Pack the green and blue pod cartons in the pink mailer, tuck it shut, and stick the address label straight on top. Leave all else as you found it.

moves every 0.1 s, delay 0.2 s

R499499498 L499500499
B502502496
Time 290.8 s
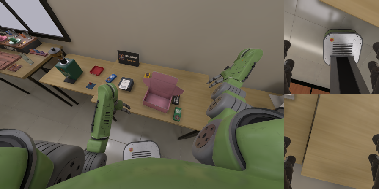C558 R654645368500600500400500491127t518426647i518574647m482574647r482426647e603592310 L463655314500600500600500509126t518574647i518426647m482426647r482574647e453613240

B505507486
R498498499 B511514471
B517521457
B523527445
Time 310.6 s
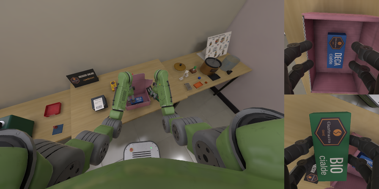C558 R534677362500600500432500426048t518468646i518532646m482532646r482468646e547635288 L476674354503600501471500596062t518539646i518461647m482461647r482539647e462633281

R448498498499463500500 L436492482499499498500
R440502496500463500500 L436496481499498499500
R438502495500465501500 L438498481499498499500
R443501493500467501500 L443499482
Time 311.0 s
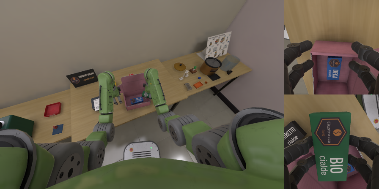C558 R519675361500600499473500404048t518468646i518532646m482532646r482468646e541633290 L455668348507600501470501595062t518539646i518461647m482461647r482539647e453634275

R456499494501474501500 L456500486500499499500
R470499495501482501500 L471500490
R486499498500491501500 L486500494
R496499499 Le500483497
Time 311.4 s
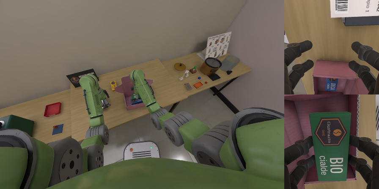C558 R495676359500600500522500402048t518468646i518532646m482532646r482468646e532630292 L431668340510600501468502595062t518539646i518461647m482461647r482539647e447633271

hold
Le501483498
Le501483498
Le501483498
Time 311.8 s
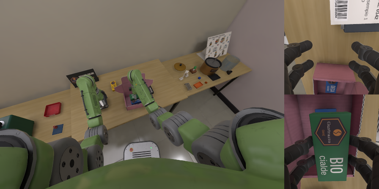C558 R492676358500600499527499404048t518468646i518532646m482532646r482468646e529629293 L428668339509600501468502595062t518539646i518461647m482461647r482539647e445633270

L501499499
hold
hold
R501510505501500500500
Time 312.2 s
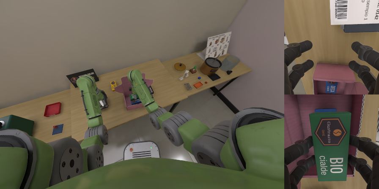C558 R492676359500600499527499404048t518468646i518532646m482532646r482468646e530629293 L428668340509600501468502595062t518539646i518461647m482461647r482539647e446633270

R500521509
R500531508
R500533505
R500530501
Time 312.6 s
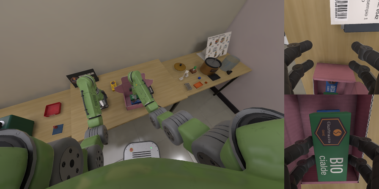C558 R492682361500600500527500404048t518468646i518532646m482532646r482468646e529628294 L428668340509600501468502595062t518539646i518461647m482461647r482539647e445633270

R501524500
R501518499
R501513499
R500506499
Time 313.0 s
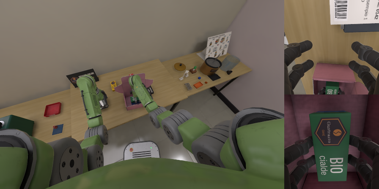C558 R492693362500600500527500404048t518468646i518532646m482532646r482468646e529627294 L428668340509600501468502595062t518539646i518461647m482461647r482539647e446633270

hold
R501499499
hold
hold
hold
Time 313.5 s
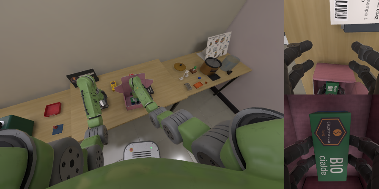C558 R491696362500600500527500404048t518468646i518532646m482532646r482468646e529628294 L428668340509600501468502595062t518539646i518461647m482461647r482539647e445633270

hold
R502499500
hold
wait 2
Rt500506499i500492499m500492499r500509499
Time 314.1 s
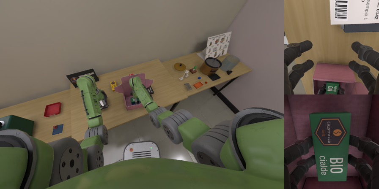C558 R492696362500600500527500404048t518468646i518532646m482532646r482468646e529628294 L428668340509600501468502595062t518539646i518461647m482461647r482539647e445633270

Rt500499500i500499500m500499500r500501500
Ri500501500m500501500r500499500
Rt500499500i500501500m500501500r500499500
Rt500498500i500502500m500502500r500498500
Rt500498500i500502500m500502500r500498500
Rt500495500i500505500m500505500r500495500
Rt500496500r500496500
Rt500498500
hold
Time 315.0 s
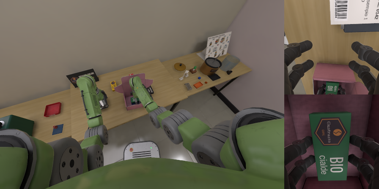C558 R492696362500600500527500404057t518463647i518536647m482536647r482464647e529628294 L428668340509600501468502595062t518539646i518461647m482461647r482539647e445633270

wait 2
R502488497 Lt500495500i500506500m500506500r500494500
R503476495 Lt500489500i500511500m500511500r500489500
R505464494 Lt500488500i500512500m500512500r500488500
R510457493 Lt500489500i500511500m500511500r500489500
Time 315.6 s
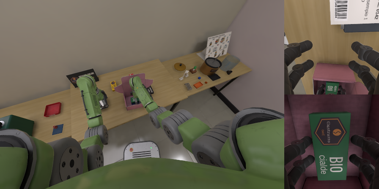C558 R492695362500600500527500404062t518461647i518539647m482539647r482461647e529628294 L428668340509600501468502595060t518538646i518462647m482462647r482538647e446633270

R517450494499498501500 Lt500497500i500506499m500506499r500494499
R522450495497495503500 Lt500499500i500502500m500502500r500498500
R517460501496494505500 Lt500499500i500502500m500502500r500498500
R510473506496493505500 Lt500493499i500508498m500508498r500492498
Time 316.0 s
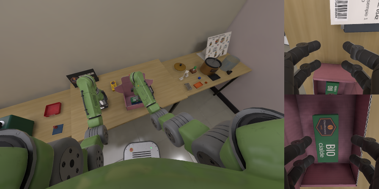C558 R496678360499600501527501404062t518461647i518539647m482539647r482461647e532630292 L428668340509600501468502595033t518525646i518475647m482475647r482525647e446633270

R504486506497495503500 Lt500499500i500502500m500502500r500498500
R502494503 Lt500495499i500507498m500507498r500493498
Lt500502501i500497501m500497501r500503501
hold
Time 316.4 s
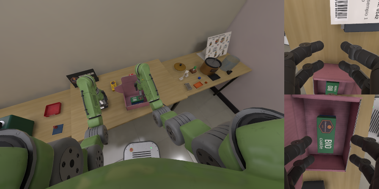C558 R500666361493600496536499407062t518461647i518539647m482539647r482461647e533628296 L428668340509600501468502595025t518521646i518480645m482480645r482520645e445633270

hold
Lt500501500
hold
R501500498
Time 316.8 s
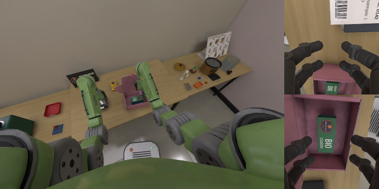C558 R500666361493600496536498407062t518461647i518539647m482539647r482461647e534628296 L428668340509600501468502595028t518523647i518478646m482478646r482522646e446633270

hold
hold
hold
B501499495
B505497483
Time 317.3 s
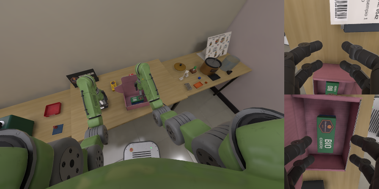C558 R500666361493600496536498407062t518461647i518539647m482539647r482461647e534628296 L428668340509600501468502595030t518523647i518477646m482477646r482523646e445633270

B509496470
B510496467
B507497478
hold
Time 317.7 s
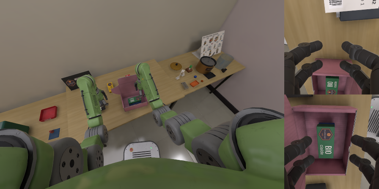C558 R501666362493600496536498407062t518461647i518539647m482539647r482461647e533628297 L429668340509600501468502595030t518523647i518477646m482477646r482523646e445633270

R499497496
hold
hold
hold
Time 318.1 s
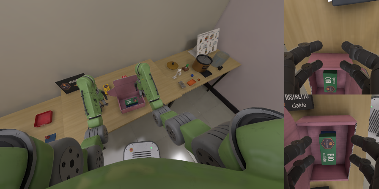C558 R500666360493600495536498407062t518461647i518539647m482539647r482461647e533628295 L428668339509600501468502595030t518523647i518477646m482477646r482523646e445633269

hold
hold
hold
hold
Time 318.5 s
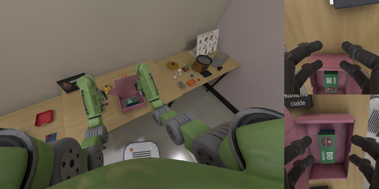C558 R500666361493600496536498407062t518461647i518539647m482539647r482461647e534628297 L428668340509600501468502595030t518523647i518477646m482477646r482523646e446633270

hold
R513497501t500504500i500496500m500496500r500504500 L492493503
R527496505t500510500i500490500m500490500r500510500 L484487510
R536494509t500512500i500488500m500488500r500512500 L481482516
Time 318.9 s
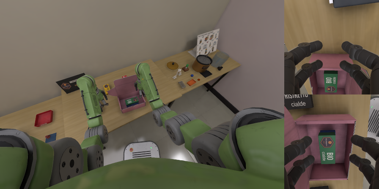C558 R500666361493600496536498407062t518461647i518539647m482539647r482461647e534628296 L428668339509600501468502595030t518523647i518477646m482477646r482523646e445633270

R538493510t500512500i500488500m500488500r500512500 L481481518
R539491511t500504499i500495499m500494499r500505499 L481478520
R543486515t500502500i500498500m500498500r500502500 L481473525
R547478521t500502500i500498500m500498500r500502500 L482467532
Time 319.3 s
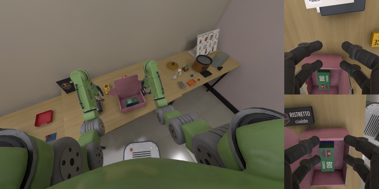C558 R513664365493600496536499407038t518474647i518528647m482528647r482472647e539628298 L421662346509600501468502595030t518523647i518477646m482477646r482523646e441626277

R541469530t500507499i500491498m500491498r500509498 L492463538
R527464537t500501500i500498500m500498500r500502500 L505464540
R497465536 L525473532
R468473529 L542484520
